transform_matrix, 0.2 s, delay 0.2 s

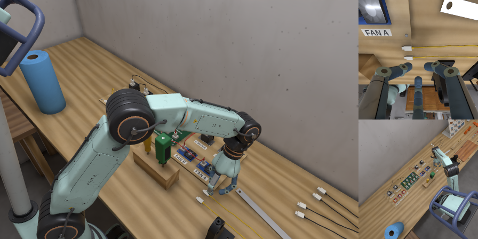R 368 -246 945, -36 0 -93, -46 -87 18, 30, tips 0 -23 147, 20 11 146, -20 12 146. Base. Camera -55 -434 1679, 55 48 -69, 68 -73 4
matrix: 0.809 -0.464 -0.361 0.368 -0.498 -0.867 -0.001 -0.246 -0.312 0.181 -0.933 0.945; gripper: 0.030; thumb: 0.000 -0.023 0.147; index: 0.020 0.011 0.146; middle: -0.020 0.012 0.146
base: 0.000 0.000 0.000

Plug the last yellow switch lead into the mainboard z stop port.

matrix: 0.930 -0.206 -0.304 0.371 -0.217 -0.976 -0.002 -0.241 -0.296 0.068 -0.953 0.942
